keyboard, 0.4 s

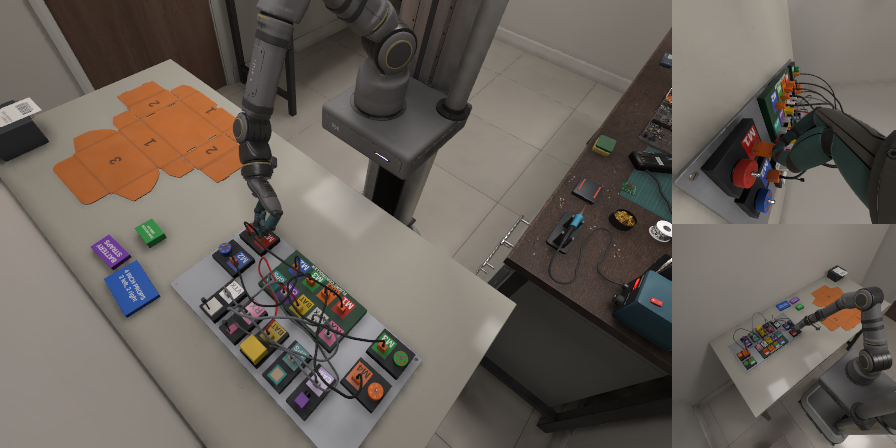R -131 637 419, -35 80 -49, 70 -12 -70, 0, tips 12 34 102, 14 44 104, 6 38 53. Base. Camera 696, 4 82 58, 100 -5 0

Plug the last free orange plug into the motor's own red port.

> d1 f2 w1 e1 l1
